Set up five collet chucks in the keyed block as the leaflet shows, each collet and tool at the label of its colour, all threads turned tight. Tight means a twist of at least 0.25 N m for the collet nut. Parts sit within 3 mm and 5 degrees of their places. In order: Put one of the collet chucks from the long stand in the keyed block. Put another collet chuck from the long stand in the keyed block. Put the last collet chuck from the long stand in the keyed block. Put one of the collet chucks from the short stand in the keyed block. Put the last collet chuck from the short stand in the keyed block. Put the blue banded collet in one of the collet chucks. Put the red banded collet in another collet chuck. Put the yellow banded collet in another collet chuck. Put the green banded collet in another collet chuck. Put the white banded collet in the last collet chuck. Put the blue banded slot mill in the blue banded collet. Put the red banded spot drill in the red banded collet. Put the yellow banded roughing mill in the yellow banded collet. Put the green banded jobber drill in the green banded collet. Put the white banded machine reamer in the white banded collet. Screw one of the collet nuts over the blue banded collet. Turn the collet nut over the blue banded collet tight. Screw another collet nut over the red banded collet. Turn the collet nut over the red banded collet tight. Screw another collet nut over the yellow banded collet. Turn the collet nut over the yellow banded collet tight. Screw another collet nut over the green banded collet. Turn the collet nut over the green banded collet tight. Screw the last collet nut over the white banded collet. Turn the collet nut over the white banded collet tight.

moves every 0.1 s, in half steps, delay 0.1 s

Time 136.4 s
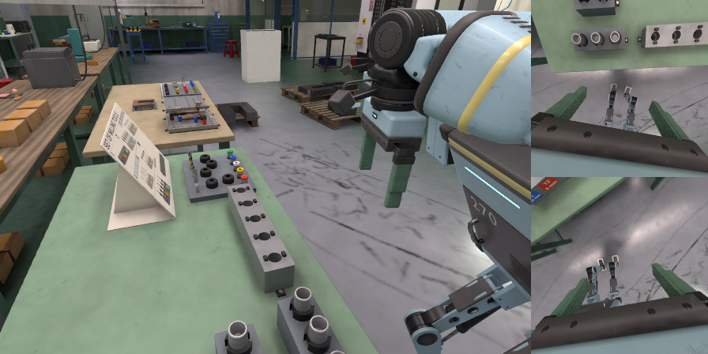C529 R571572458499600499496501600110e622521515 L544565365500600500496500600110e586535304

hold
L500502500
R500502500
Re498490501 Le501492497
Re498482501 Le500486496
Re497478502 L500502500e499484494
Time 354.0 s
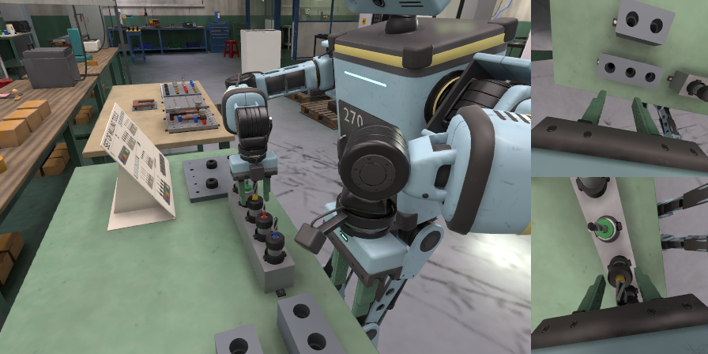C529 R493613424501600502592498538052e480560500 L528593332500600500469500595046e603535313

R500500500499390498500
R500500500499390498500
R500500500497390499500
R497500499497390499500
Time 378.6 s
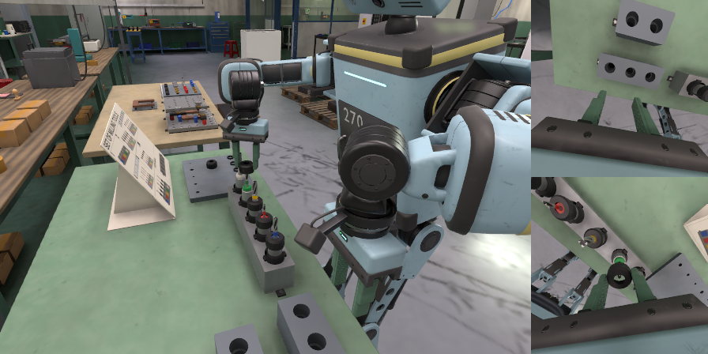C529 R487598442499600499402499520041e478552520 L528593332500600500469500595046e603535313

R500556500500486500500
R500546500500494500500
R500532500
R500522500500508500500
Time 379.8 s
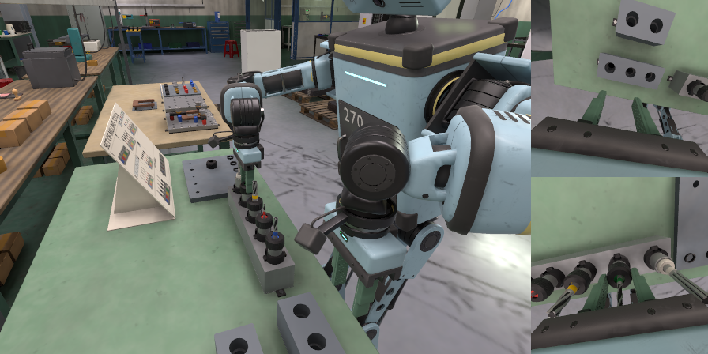C529 R487613442499600499476500597041e480564520 L528593332500600500469500595046e603535313

R500502500500614500500
R500502500500614500500
R500502500500614500500
R500502500500614500500
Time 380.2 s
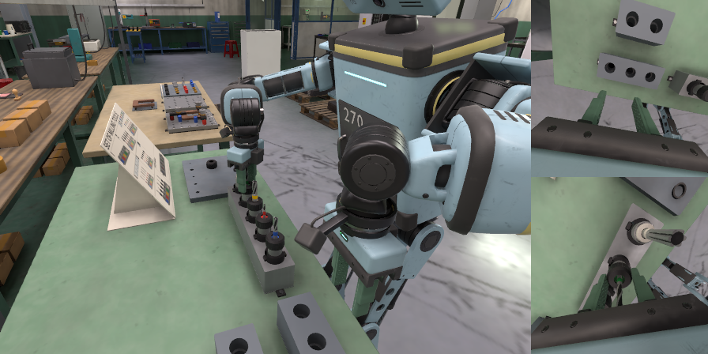C529 R487613442499600499549501587041e481567520 L528593332500600500469500595046e603535313

R500502500500614500500
R501502502500612500500
R501502502501612502500
R501502502503614501500
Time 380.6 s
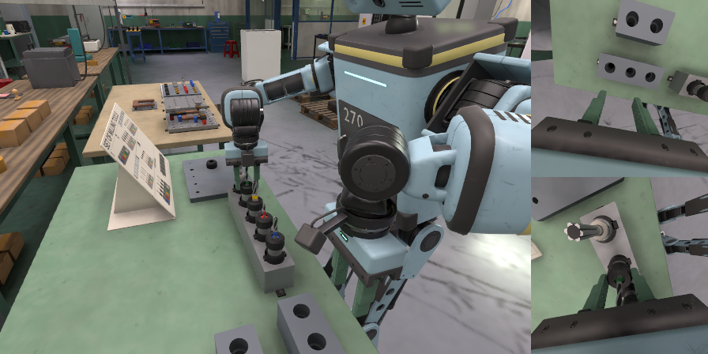C529 R486613442500600499600501508041e482571520 L528593332500600500469500595046e603535313

R501502502500614500500
R501502502500614500500
R503502501503612501500
R503502501503612501500
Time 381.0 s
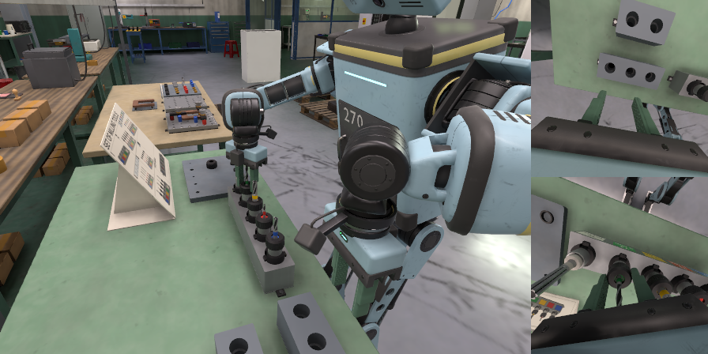C529 R486613442499600499570499429041e484576519 L528593332500600500469500595046e603535313

R503502501500614500500
R503502501500614500500
R503502501502612499500e516534488
R503502501502612499500
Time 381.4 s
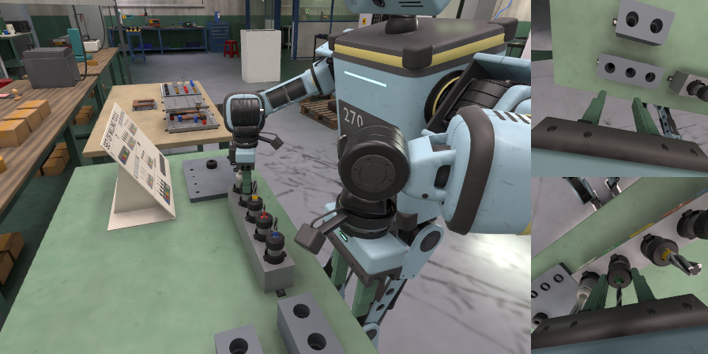C529 R486613442499600498491498400041e486581518 L528593332500600500469500595046e603535313

R503502501502614499500
R503502501502606499500
R502502499502564499500
R502502499502522499500
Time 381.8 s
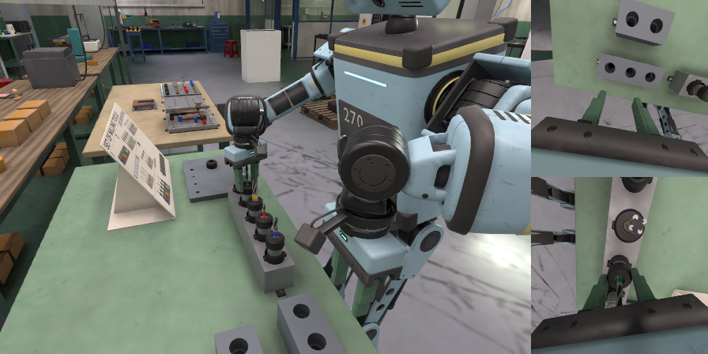C529 R486613442499600498419498441041e490588515 L528593332500600500469500595046e603535313

hold
hold
R500500500500500500500
hold
hold
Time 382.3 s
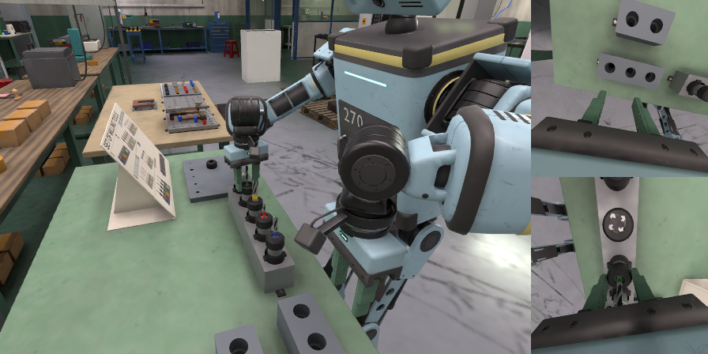C529 R486613442499600499414498449041e490589515 L528593332500600500469500595046e603535313

hold
R500500500500500500511
hold
hold
hold
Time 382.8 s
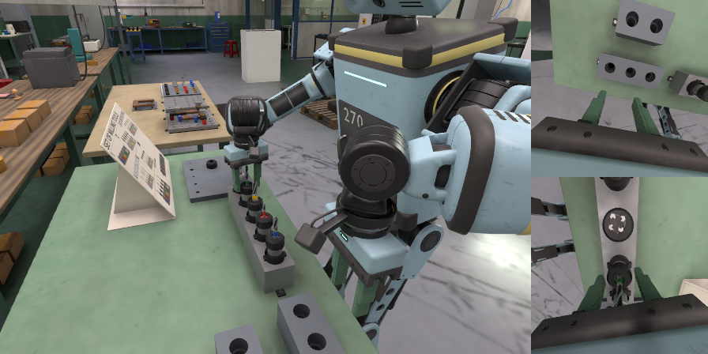C529 R486613442499600498414498450052e490589515 L528593332500600500469500595046e603535313

R500500500500496500500
R499498498500460500500e474456515
R499498498499416498500e451402531
R498498501499396498500e451382531
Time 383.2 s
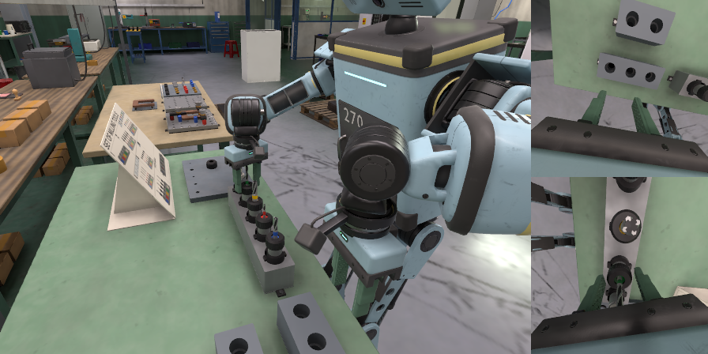C529 R486613442499600499427498432052e488585516 L528593332500600500469500595046e603535313

R499498503498392497500e471416517
R499500503500392496500
R498500501499390498500
R500498500497390499500
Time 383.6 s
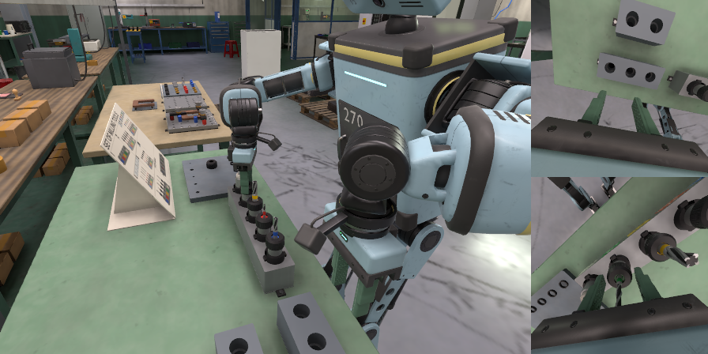C529 R486613442501600499501499400052e481567520 L528593332500600500469500595046e603535313

R500498500499390498500
R500500500499390498500
R500500500499390498500
R500500500499392498500
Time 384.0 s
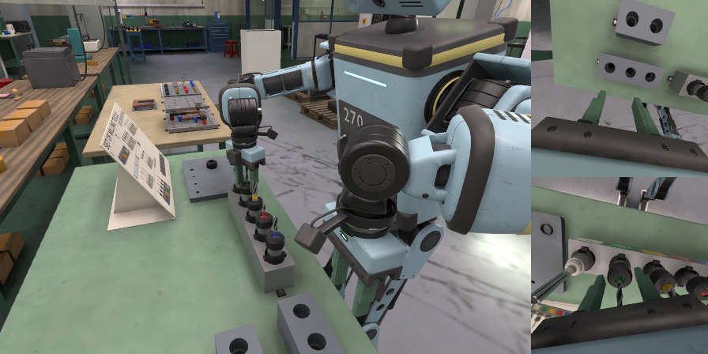C529 R486613442502600500576499435052e480564520 L528593332500600500469500595046e603535313

R500500500499390498500
R498500501499390498500
R500500500499390498500
R500500500497390499500e496482500
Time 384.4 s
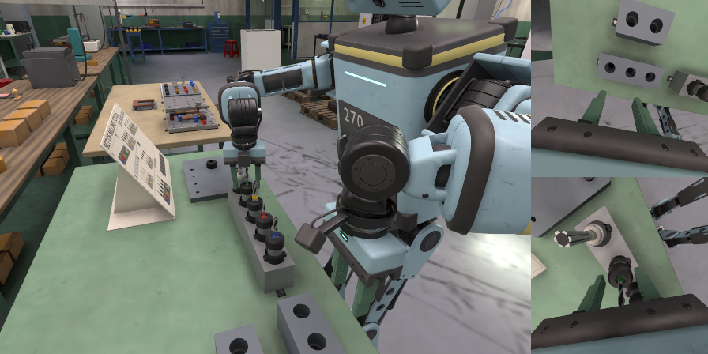C529 R486613442501600502599499513052e480562519 L528593332500600500469500595046e603535313

R500500500497390499500
R498498501499392498500
R500498500499392498500
R500500500499390498500
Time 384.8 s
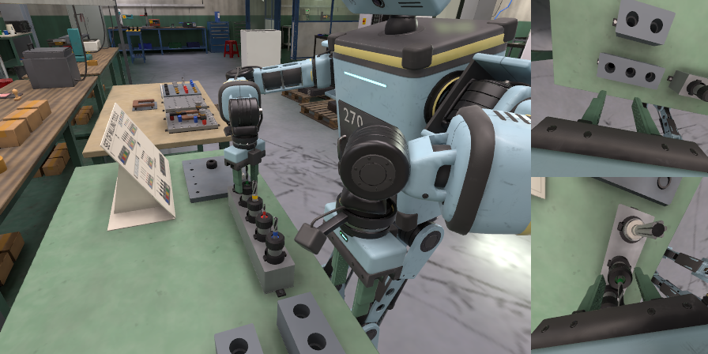C529 R486613442500600501557499582052e479558519 L528593332500600500469500595046e603535313

R500502500500390500500
R500500500500390500500
R499498498499390498500
R500500500499390498500
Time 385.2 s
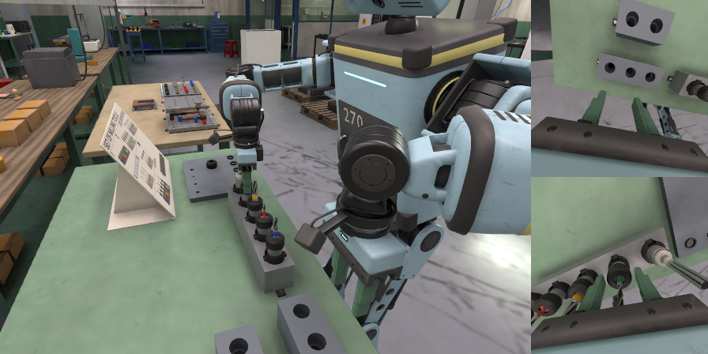C529 R486613442499600501476499597052e478556519 L528593332500600500469500595046e603535313

R500502500499390498500
R500500500499390498500e498484501
R499498498500394500460
R500500500500428500460
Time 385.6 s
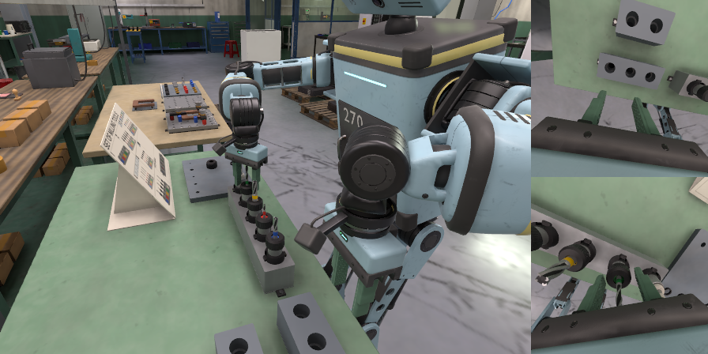C529 R486613442499600500412499547051e478554520 L528593332500600500469500595046e603535313

R500502500500472500460
R498502501500496500490
R498502501500504500490
R498502501499540498490
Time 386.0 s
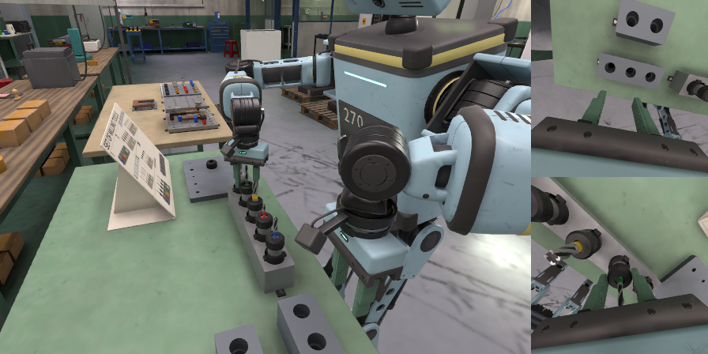C529 R486613442498600499404498526041e478553520 L528593332500600500469500595046e603535313

R498504501499586498500
R498504501499610498500
R500504500499614498500
R500504500497616499500
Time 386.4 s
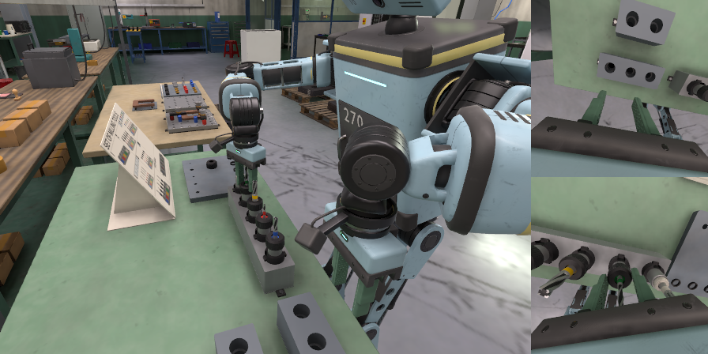C529 R486613442499600500438500579041e478554520 L528593332500600500469500595046e603535313

R500504500497616499500
R500504500497616499500
R502504499499616498500
R501504497499614498500
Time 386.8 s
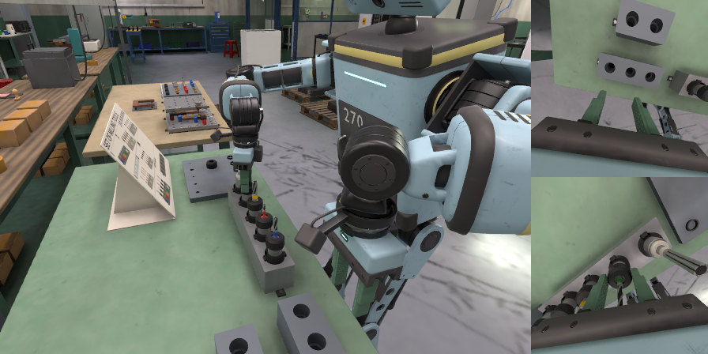C529 R486613442499600499520501598041e479557521 L528593332500600500469500595046e603535313

R501502497498614501500
R499504498498616501500e503508501
R499504498498616501500
R499504498500616500500
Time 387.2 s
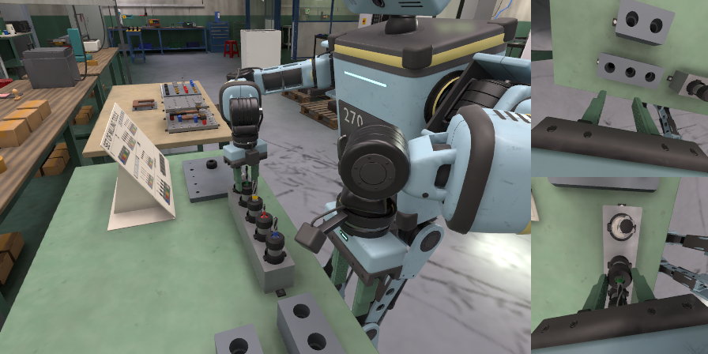C529 R486613443500600499588501548041e479560521 L528593332500600500469500595046e603535313

R498504497500616500500
R498504497501616502500
R498504497501616502500
R496504498498616501500
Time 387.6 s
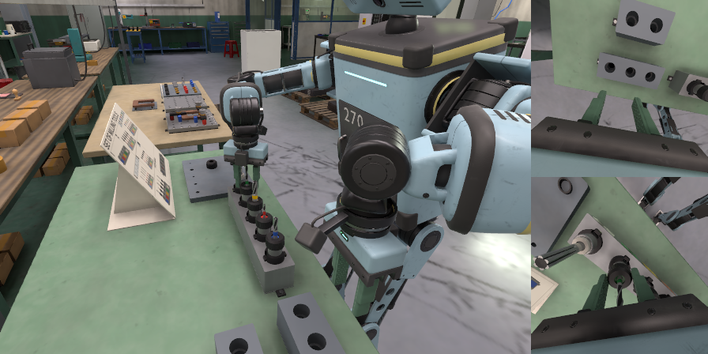C529 R487613443500600499597500474041e480563521 L528593332500600500469500595046e603535313

R496504498498616501500
R496504498501616502500
R496504498501614502500
R496504500500616500500
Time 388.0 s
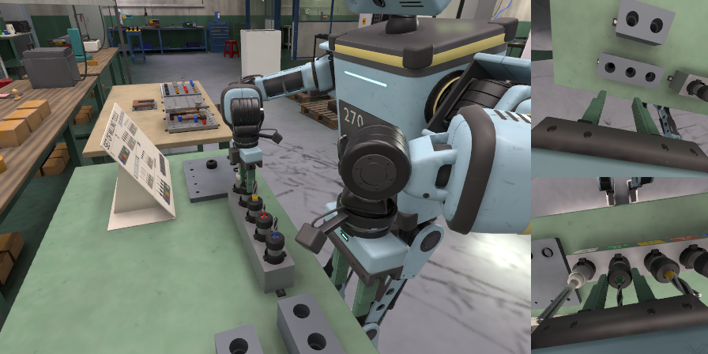C529 R487613442500600499533499405041e481567520 L528593332500600500469500595046e603535313

R496504500500616500500
R496504500502616499500
R496504500502616499500e505516497
R497504502501616502500
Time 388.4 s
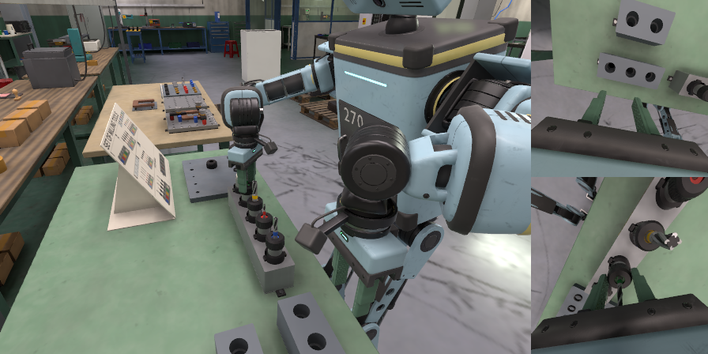C529 R486613442500600498449499414041e482571520 L528593332500600500469500595046e603535313

R498506501501614502500
R498504501500576500500
R498504504502530499500
R498504504502508499500
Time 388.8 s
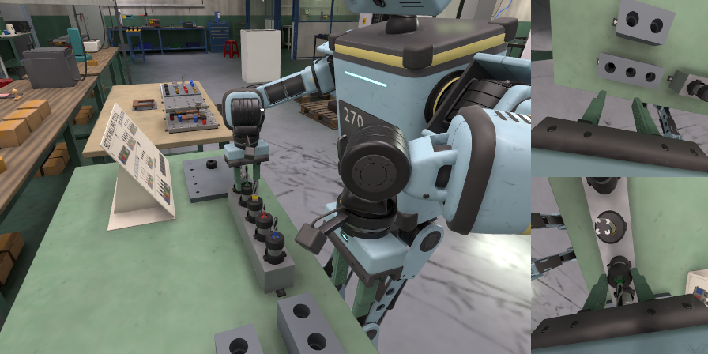C529 R486613442499600498407498463041e483574519 L528593332500600500469500595046e603535313

hold
R500500500500500500500
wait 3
R498500501500500500510
hold
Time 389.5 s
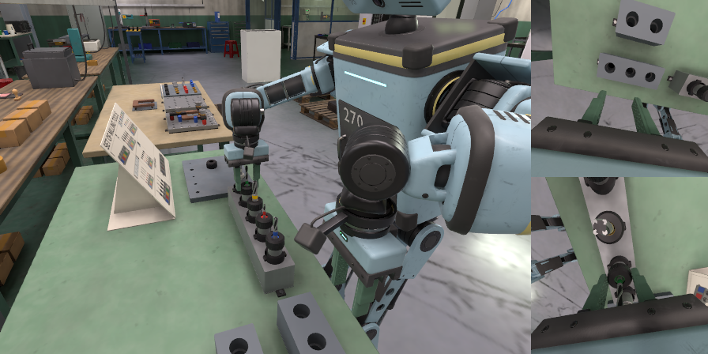C529 R486613442499600498407499464041e483575519 L528593332500600500469500595046e603535313

hold
hold
hold
R503502501502472499500
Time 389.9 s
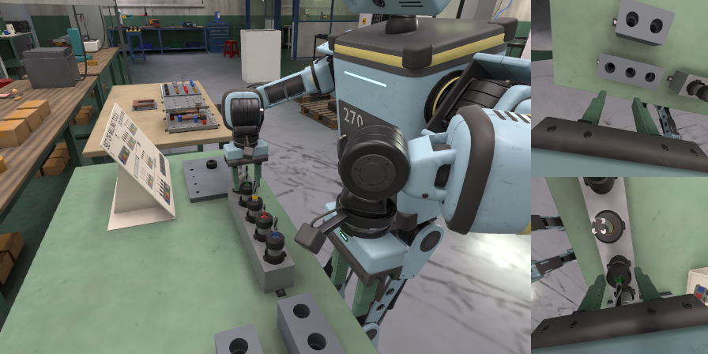C529 R486613442499600498407499464051e483575519 L528593332500600500469500595046e603535313

R501502502502424499500
R500502500499394498500
R500500500499386498500
R500500500499386498500
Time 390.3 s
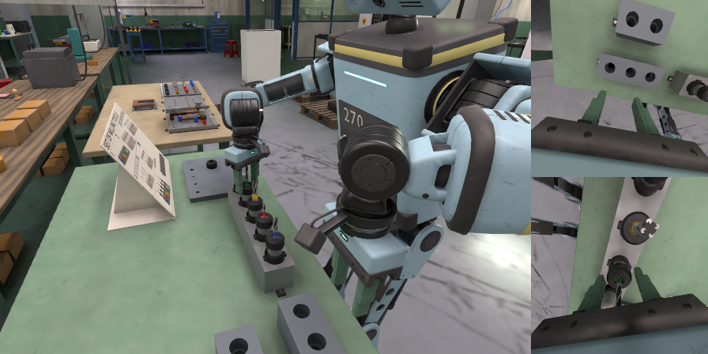C529 R486613442500600499444499417051e482572520 L528593332500600500469500595046e603535313

R500500500499386498500
R501500502499384498500
R499500503499384498500
R500500500499386498500
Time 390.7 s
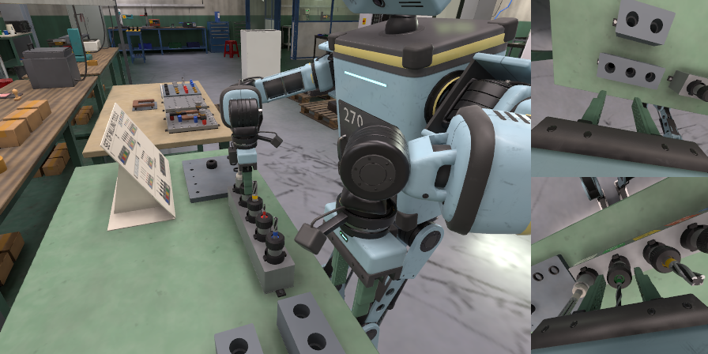C529 R487613442501600500517499401051e481568520 L528593332500600500469500595046e603535313

R500500500499386498500
R500498500499386498500
R500500500499386498500
R500500500497384499500
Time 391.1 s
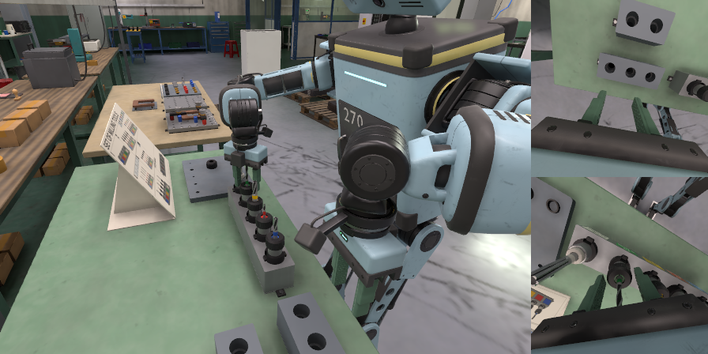C529 R487613442501600501592499460051e480565520 L528593332500600500469500595046e603535313

R500500500499384498500
R498500501499386498500
R499500498499386498500e496480500
R500500500499386498500
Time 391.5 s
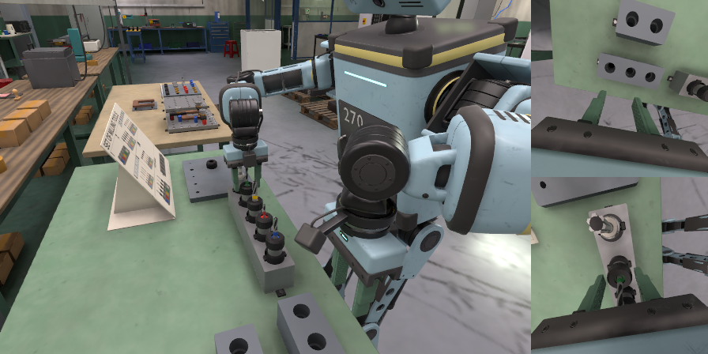C529 R486613442500600501589499546051e480562519 L528593332500600500469500595046e603535313

R500498500499384498500
R498500501499384498500
R498500501499386498500
R500500500499386498500
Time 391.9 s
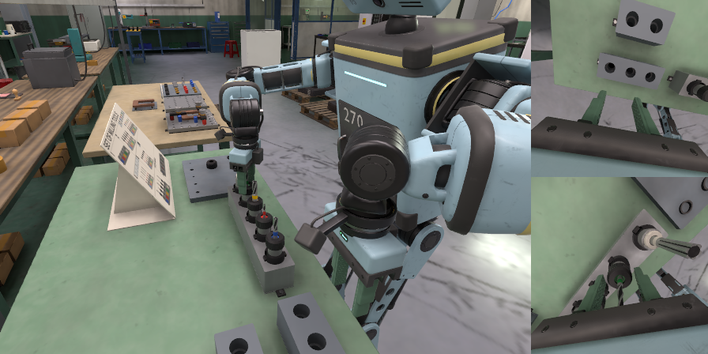C529 R486613442499600501521499598051e479558519 L528593332500600500469500595046e603535313

R502500499499384498500
R500500500499384498500
R500500500500386500500
R499500498500386500500
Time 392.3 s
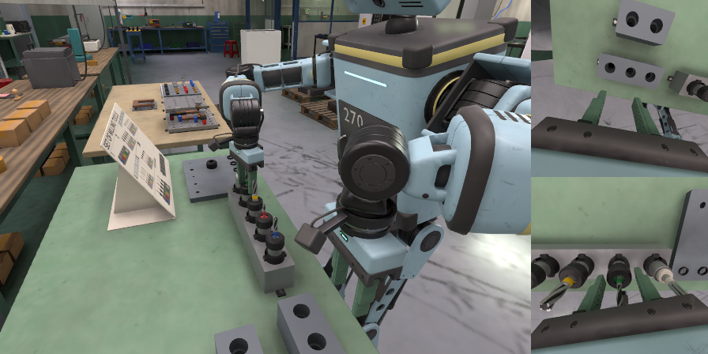C529 R486613442499600500438499578051e479556520 L528593332500600500469500595046e603535313

R499500498499386498460
R500500500499416498460
R500500500500462500460
R498500501500492500490
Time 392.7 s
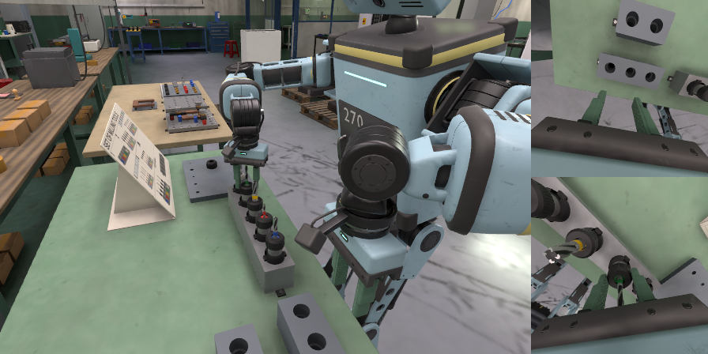C529 R486613442499600499403499522041e478555520 L528593332500600500469500595046e603535313

R498500501500500500490
R498500501500530500490
R500502500499578498500e501500502
R500502500499606498500
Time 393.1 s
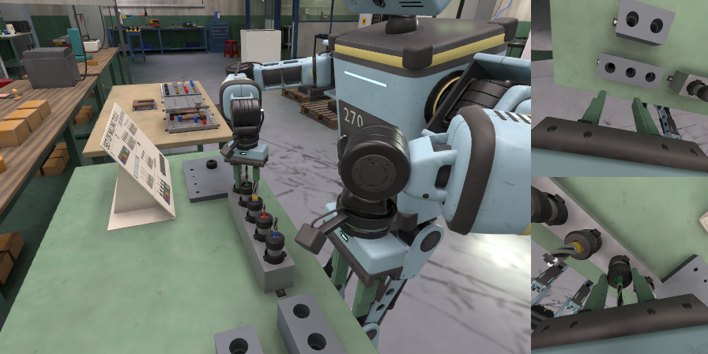C529 R486613442499600499406499535041e478555520 L528593332500600500469500595046e603535313

R500502500500612500500
R500502500500614500500
R500502500497614499500
R500502500497612499500
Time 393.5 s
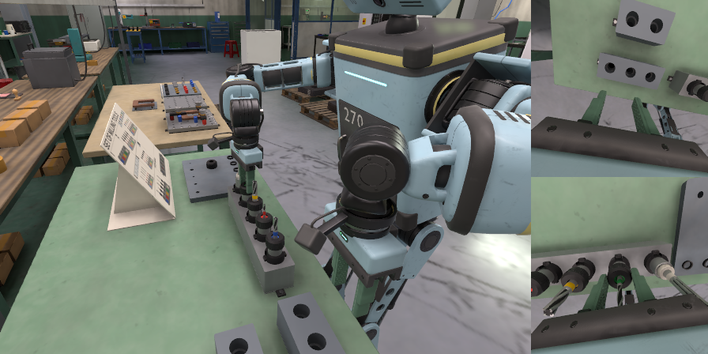C529 R486613442499600500466500594041e479556520 L528593332500600500469500595046e603535313

R500502500500614500500
R502502499500614500500
R502502499498614501500
R500502500498614501500
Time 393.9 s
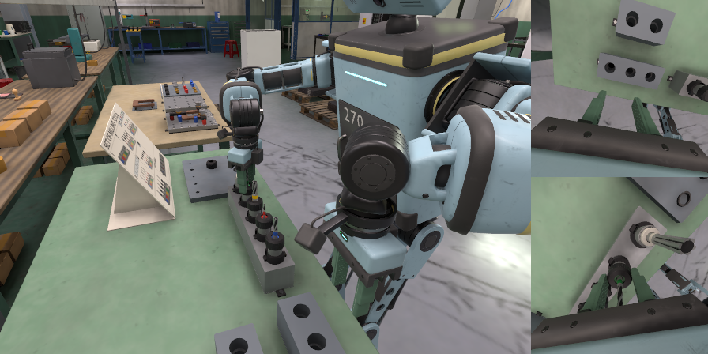C529 R486613442499600500550501587041e479559520 L528593332500600500469500595046e603535313

R499502498498612501500
R499502498498612501500
R499502498498614501500
R499502498500614500500
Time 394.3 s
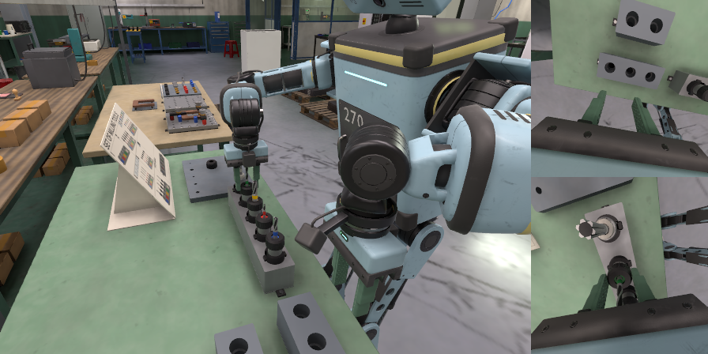C529 R486613442500600499598500518041e480562521 L528593332500600500469500595046e603535313

R499502498500614500500e502510499
R499502498501614502500
R499502498501614502500
R499502498501614502500
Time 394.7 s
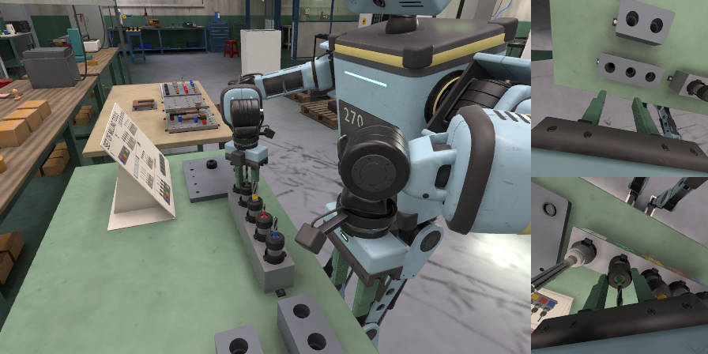C529 R487613442500600499577500436041e480565520 L528593332500600500469500595046e603535313

R497502499500612500500
R497502499500612500500
R497502499501614502500
R498504501501614502500
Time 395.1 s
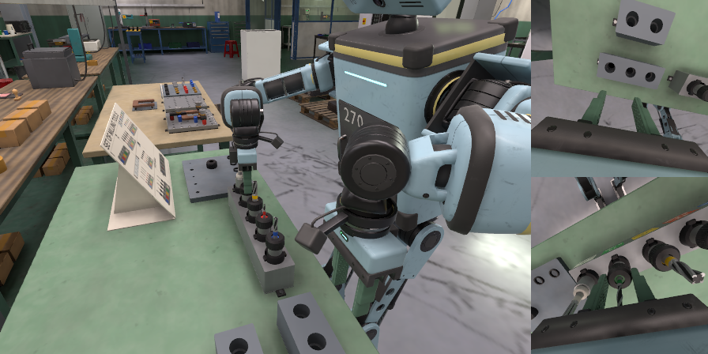C529 R487613442500600498513498401041e482569520 L528593332500600500469500595046e603535313

R498504501500614500500
R498504501502614499500
R498504501502614499500
R498504501502584499500
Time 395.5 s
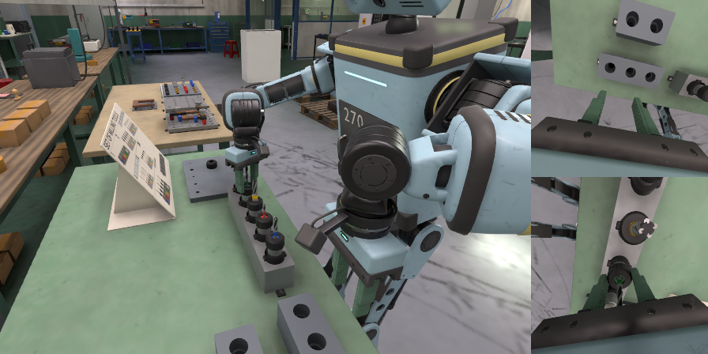C529 R486613442499600498424498435041e483574519 L528593332500600500469500595046e603535313

R499504503502536499500
hold
hold
R500500500500500500500
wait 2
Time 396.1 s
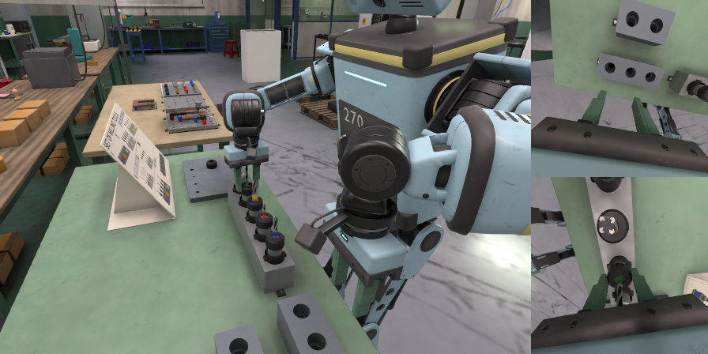C529 R486613442499600498410498457041e484576519 L528593332500600500469500595046e603535313

hold
R500500500500500500511
hold
hold
hold
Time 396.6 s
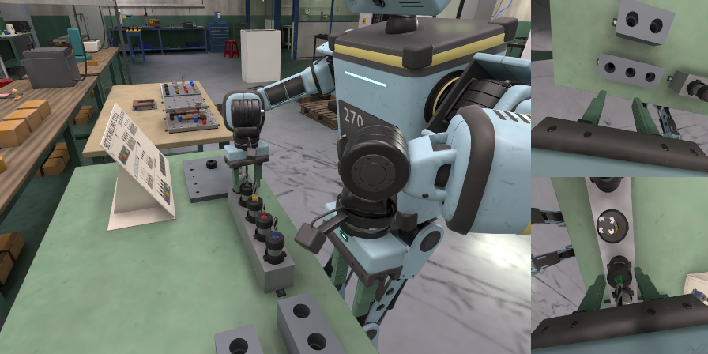C529 R486613442499600498409498458052e484576519 L528593332500600500469500595046e603535313

R500500500500494500500
R500500500501458497500
R498500501501418497500e488464507
R498500501499400498500e484454509
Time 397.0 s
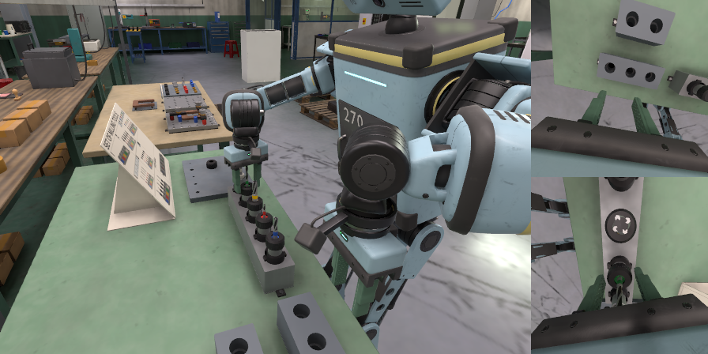C529 R487614442500600499421499438052e484576519 L528593332500600500469500595046e603535313

R501500502499396498500
R503502501499394498500
R500498500497394499500
R500498500499396498500
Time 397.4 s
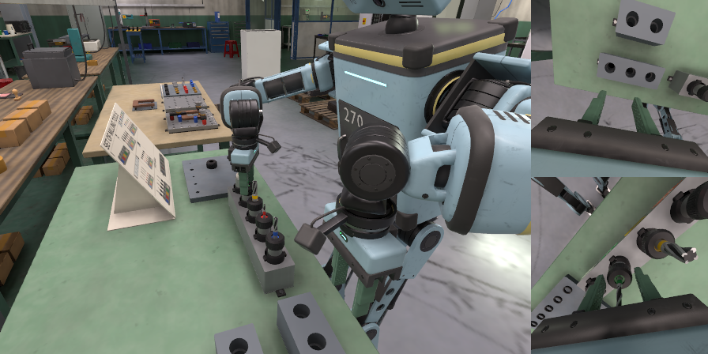C529 R487614442501600499490499401052e481568520 L528593332500600500469500595046e603535313

R500500500499396498500
R500500500499394498500
R498500501499394498500
R500500500499394498500
